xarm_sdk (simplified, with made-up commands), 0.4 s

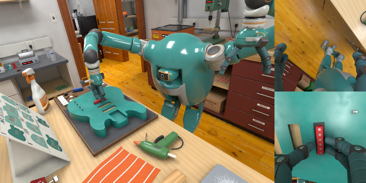R 477 -248 947, 0 -2 -100, -25 -97 2, 21, tips 0 -21 145, 12 17 147, -12 18 146. L 287 380 1134, 0 1 -100, 50 -87 -1, 126, tips 0 75 145, 12 -74 147, -12 -74 147. Base. Camera 959 438 1397, -67 -57 -48, -60 79 -11
right.set_servo_cartesian([476.5, -248.4, 946.5, 178.8, -0.6, -14.6])
right.set_gripper_position(143)
right.move_thumb(0.0, -20.7, 145.4)
right.move_index(11.5, 17.1, 146.5)
right.move_middle(-11.5, 18.2, 146.3)
left.set_servo_cartesian([286.9, 379.7, 1134.1, -179.7, -0.2, 29.9])
left.set_gripper_position(850)
left.move_thumb(0.0, 75.1, 145.4)
left.move_index(11.5, -74.0, 146.6)
left.move_middle(-11.5, -74.0, 146.6)
base.move(0.0, 0.0, 0.0)

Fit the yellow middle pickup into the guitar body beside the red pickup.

right.set_servo_cartesian([466.0, -264.0, 998.3, 178.8, -0.6, -14.6])
right.set_gripper_position(140)
right.move_thumb(0.0, -19.3, 145.3)
right.move_index(11.5, 18.1, 146.5)
right.move_middle(-11.5, 18.2, 146.4)
left.set_servo_cartesian([286.8, 379.7, 1134.1, -179.7, -0.2, 29.9])
base.move(-0.1, 0.0, 0.0)
